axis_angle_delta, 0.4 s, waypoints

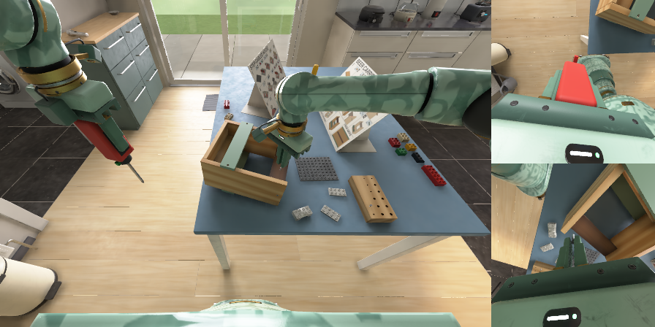R 475 -107 230, 0 -1 -100, 79 62 -1, 6. L 402 273 377, 1 -2 -100, -26 -96 2, 42. Base. Head 0 50. Camera 128 0 635, 64 0 -77, 0 -100 0

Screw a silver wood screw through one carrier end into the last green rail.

right position: 3.1 13.9 1.7; rotation: 0.03 0.00 1.00 15.7; gripper: 0.0
left position: 0.0 0.0 0.1; rotation: -0.91 -0.41 -0.02 0.1; gripper: 3.2
base: 0.0 0.0 0.0
